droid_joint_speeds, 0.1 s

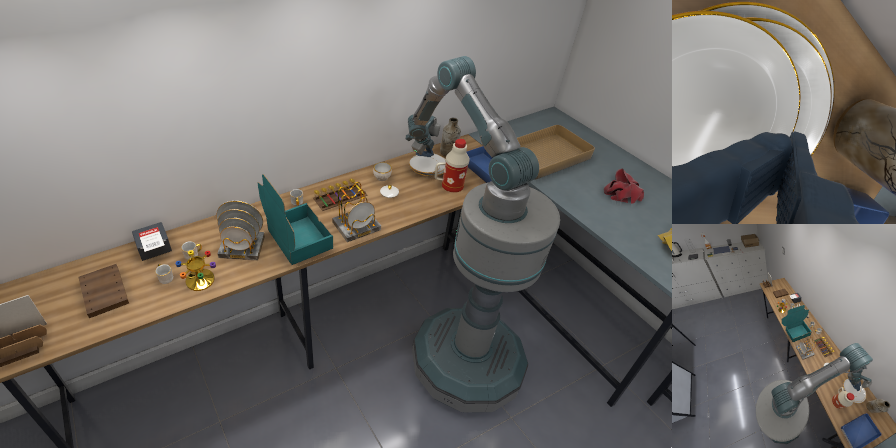R joints 32 56 99 -66 33 -138, 469 -419 879, -13 -50 -85, -22 -83 52, 0. Torso joints 295. Base. Camera -159 1522 2283, 37 -63 -68, -87 -50 -1

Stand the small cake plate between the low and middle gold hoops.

[-0.51, 0.06, 0.12, -0.18, 0.38, 0.64, 0.68, 0.000, 0.000, 0.000, 0.00]
